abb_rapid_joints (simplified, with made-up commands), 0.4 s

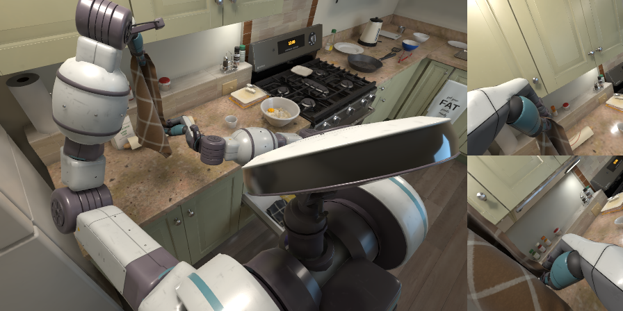R joints 78 40 -67 126 -4 -73 153, 741 1 1195, 67 71 -21, 73 -68 1, 0, tips 20 51 154, 30 63 155, 5 61 154. L joints 97 15 -25 105 42 -104 38, 736 15 1478, 31 -29 -90, -91 19 -37, 0, tips 21 -48 154, 31 -62 155, 9 -60 154. Torso joints 503. Base. Camera 6 254 1796, 54 -46 -71, -62 -79 4
T_ROB_R: MoveAbsJ [77.7,40.2,-66.5,126.1,-3.7,-72.8,153.2], v10, fine, tool0;
T_ROB_R: g_MoveTo 0.0;
T_ROB_R: Set_thumb [20.1,51.3,153.6];
T_ROB_R: Set_index [30.4,63.0,155.1];
T_ROB_R: Set_middle [4.9,61.2,153.7];
T_ROB_L: MoveAbsJ [96.9,15.2,-25.2,105.4,41.6,-103.8,38.4], v10, fine, tool0;
T_ROB_L: g_MoveTo 0.0;
T_ROB_L: Set_thumb [21.1,-48.0,153.7];
T_ROB_L: Set_index [30.5,-61.8,154.7];
T_ROB_L: Set_middle [9.0,-59.7,153.8];
Set_torso [503.4];
Set_base [0.0,0.0,0.0];

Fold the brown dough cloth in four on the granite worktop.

T_ROB_R: MoveAbsJ [78.0,41.4,-66.1,126.4,-1.8,-71.7,152.3], v20, fine, tool0;
T_ROB_R: Set_thumb [25.8,87.8,136.0];
T_ROB_R: Set_index [28.0,37.1,142.6];
T_ROB_R: Set_middle [6.9,50.7,147.5];
T_ROB_L: MoveAbsJ [96.8,15.2,-25.0,105.3,41.9,-104.0,38.6], v10, fine, tool0;
T_ROB_L: Set_thumb [26.3,-84.7,137.0];
T_ROB_L: Set_index [28.0,-37.4,143.2];
T_ROB_L: Set_middle [6.8,-48.3,147.8];
Set_base [-0.1,-0.2,0.0];
